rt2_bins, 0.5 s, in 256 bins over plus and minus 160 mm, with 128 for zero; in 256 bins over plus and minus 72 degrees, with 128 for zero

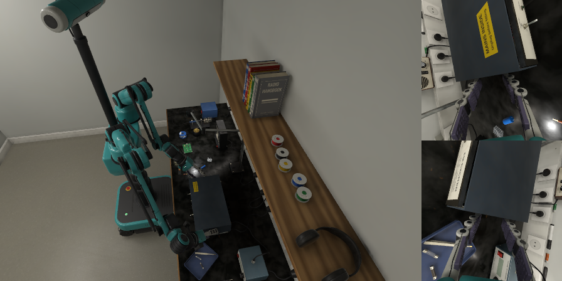R 472 -707 79, 60 35 -72, 77 0 64, 50. L 472 -347 80, 60 -34 -72, -76 0 -64, 50. Camera 379 -1183 1278, 13 69 -72, 98 -18 0

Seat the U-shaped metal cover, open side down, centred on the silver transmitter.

0 128 128 117 128 128 128 146 128 128 116 128 128 128 145
